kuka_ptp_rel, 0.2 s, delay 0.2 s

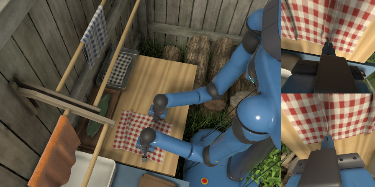R joints -35 15 94 -4 -105 -54, 468 35 41, 11 -1 -99, 99 -4 11, 2. L joints 3 5 108 1 -107 -94, 480 232 40, 10 0 -99, -99 3 -10, 3. Torso joints 666. Base. Camera 300 699 1423, 19 -50 -85, -96 -28 -5

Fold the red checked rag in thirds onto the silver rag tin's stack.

R: PTP_REL {A1 -0.70, A2 -0.47, A3 4.04, A4 -2.58, A5 0.19, A6 -1.36}
R: GRIP(1.9)
L: PTP_REL {A1 0.24, A2 -0.10, A3 3.62, A4 0.53, A5 0.29, A6 0.89}
L: GRIP(0.0)
